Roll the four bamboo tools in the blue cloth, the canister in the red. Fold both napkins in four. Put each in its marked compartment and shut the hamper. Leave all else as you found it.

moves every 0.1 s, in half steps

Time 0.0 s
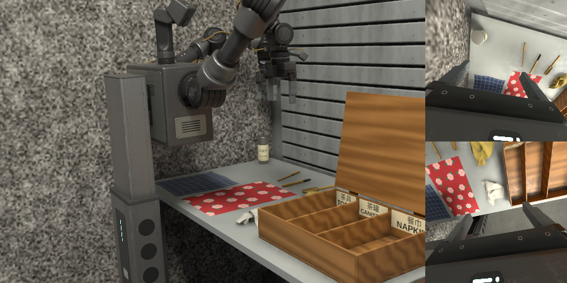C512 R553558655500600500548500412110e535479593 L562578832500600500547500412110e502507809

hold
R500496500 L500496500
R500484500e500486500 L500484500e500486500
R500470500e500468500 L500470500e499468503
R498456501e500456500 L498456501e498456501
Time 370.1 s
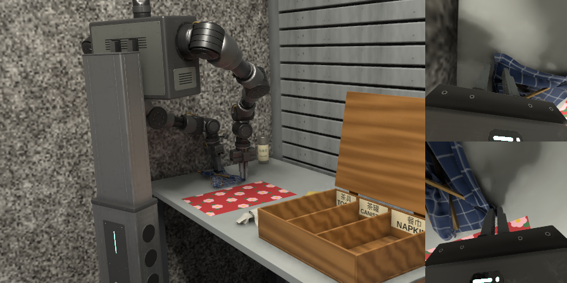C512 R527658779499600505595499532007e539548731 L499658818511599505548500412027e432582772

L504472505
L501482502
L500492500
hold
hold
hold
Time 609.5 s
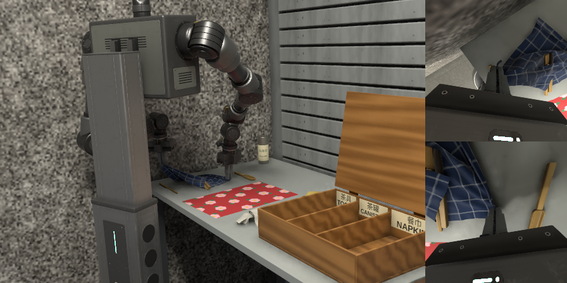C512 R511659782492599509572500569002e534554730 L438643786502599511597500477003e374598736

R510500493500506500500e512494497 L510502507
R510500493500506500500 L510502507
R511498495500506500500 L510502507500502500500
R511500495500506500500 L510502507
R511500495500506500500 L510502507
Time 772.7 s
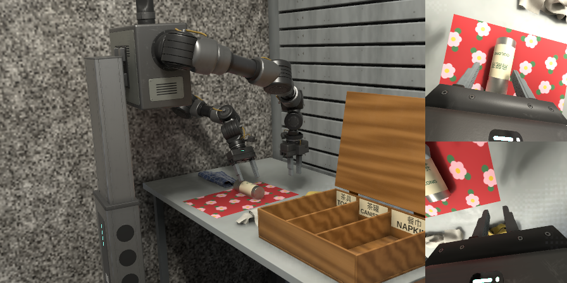C512 R575641722500600500585500553029e553539675 L531645733526587459415500447070e467576803

R499514507 L533482555527500516500
R500516509 L535488559528500518500
R498518510 L534498566528500518500
R498520510 L533508573527500516500
R498518510 L531516578527500516500
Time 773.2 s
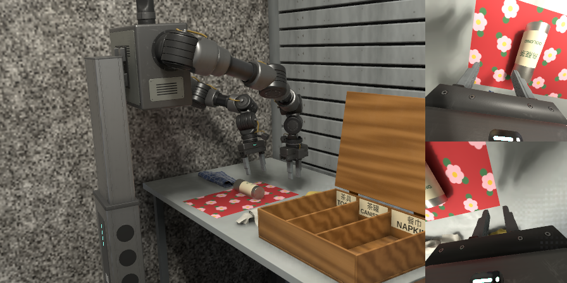C512 R574645724500600500585500553029e549543679 L539644748514597479415500447070e482565799

R498518510 L530520581525500517500
R500516509 L527522576524500515500
R499514507 L525518566521500513500
R498512505 L519514548517500508500
R499508503 L511510535511500506500
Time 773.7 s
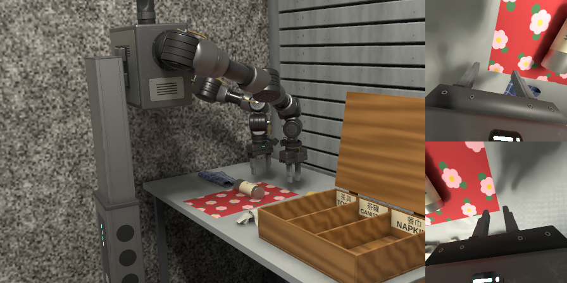C512 R574650726500600500585500553029e544546684 L546650766501600498415500447070e493558791

L506504519
R499500503
L500500500502500499500
hold
hold
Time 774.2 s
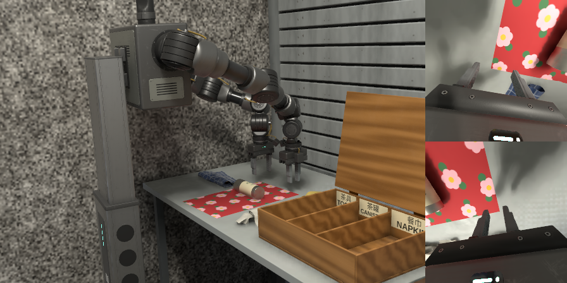C512 R574650727500600500585500553029e543547685 L546650768500600500415500447070e495557789

R499514498 L504514500500500500460
R499528498 L508528503
R500536500 L507534506
R501534502 L506532504
R500532504 L503534503
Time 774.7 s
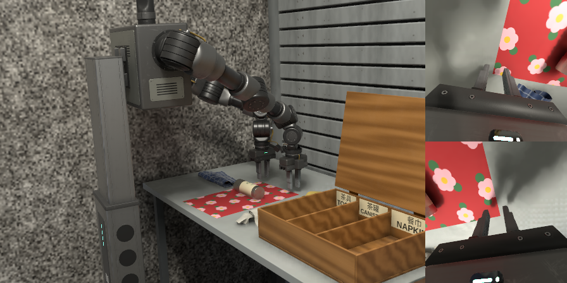C512 R574656726499600500585500553029e534554690 L548656769500600500415500447030e496559784

R499528503e494514496 L501532502
R499520498e509500491 L502520499
R500510496e509496491
Re503498497
hold
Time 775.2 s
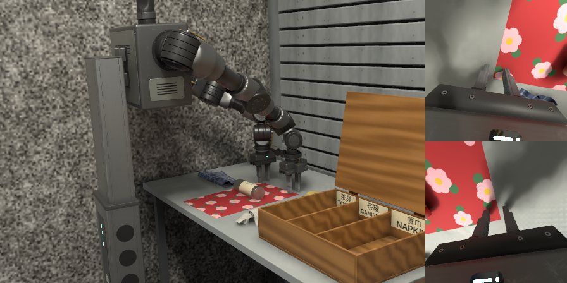C512 R574660726500600500585500553029e533556689 L548661769500600500415500447030e497561781

hold
hold
hold
R502500499e491510504
R503500501e492512506
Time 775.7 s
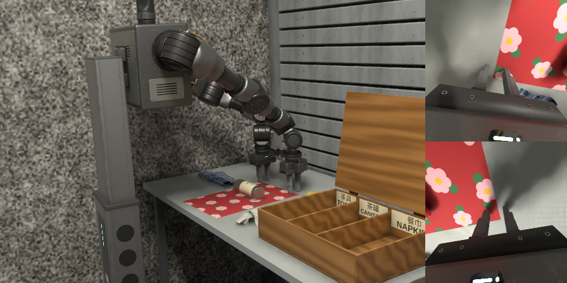C512 R574660726500600500585500553029e533557690 L548661769500600500415500447030e496561781

Re501506502
Re514498498 Le501506513
Re524494494 Le502508514
Re528494490 Le500510515
Re529494487 Le499510513
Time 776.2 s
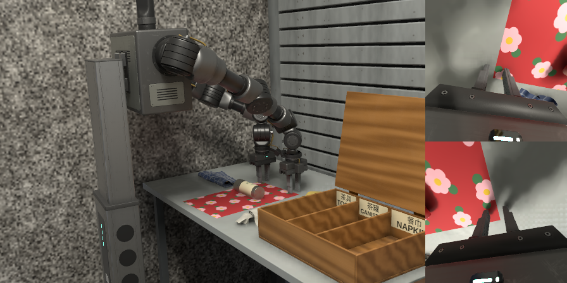C512 R574661727500600500585500553029e536557689 L548661769500600500415500447030e496563784

hold
Re519498489 Le499510507
L498500501
hold
hold
